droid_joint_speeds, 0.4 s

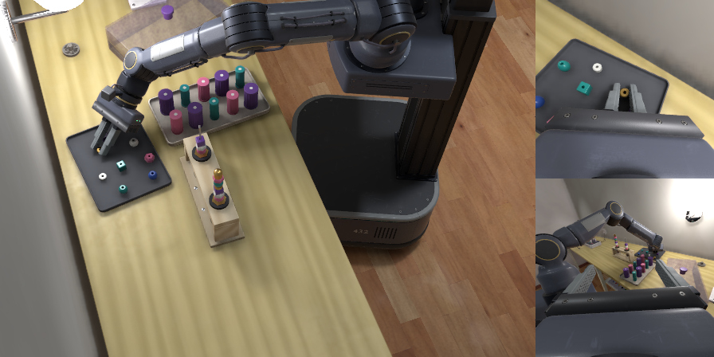R joints 17 2 -11 152 73 72 24, 268 -79 301, 33 94 -10, 94 -33 -6, 110. L joints 18 70 12 61 76 -49 109, 700 421 22, 43 60 -67, 81 -58 0, 17. Torso joints 522. Base. Camera 289 1452 1537, 1 -54 -84, -100 -6 3

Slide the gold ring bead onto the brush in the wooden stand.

[0.00, 0.00, 0.00, 0.00, 0.00, 0.00, 0.00, 0.00, 0.00, -0.40, 0.02, 0.51, -0.01, -0.08, 0.14, 0.87, 0.000, 0.000, 0.000, 0.000]
